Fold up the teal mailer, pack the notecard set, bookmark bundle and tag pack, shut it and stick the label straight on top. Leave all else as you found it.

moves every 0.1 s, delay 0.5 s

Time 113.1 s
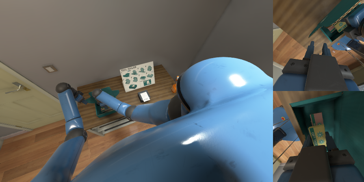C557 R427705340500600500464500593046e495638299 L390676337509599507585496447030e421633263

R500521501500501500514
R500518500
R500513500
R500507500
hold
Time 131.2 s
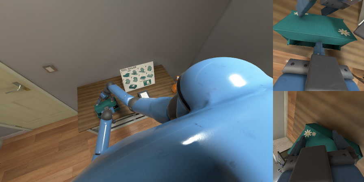C557 R414705352448582476544550575093e499635312 L435702330476582552590500543000e448653220

R501509498 L500501500
R501511498 L501500496
R501512499 L504498491
R501514499 L506493488
R501516499 L506489487
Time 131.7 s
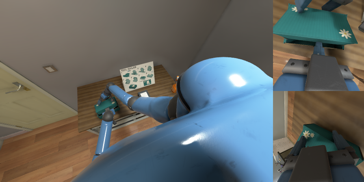C557 R414708353447581475544551574094e497633313 L436707329476582552590500543000e448653219

R501517499 L505488488
R501515499 L504489492
R501512499 L502493496
hold
R501505500 L500500500
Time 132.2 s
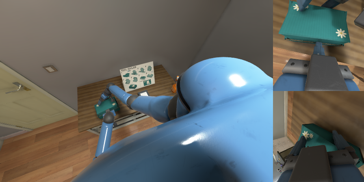C557 R414710353448581475543551575094e496632315 L437706326476582552590500543000e447653216

R500499501
R499491503
R497482505
R498479505 L500499499
R499482504
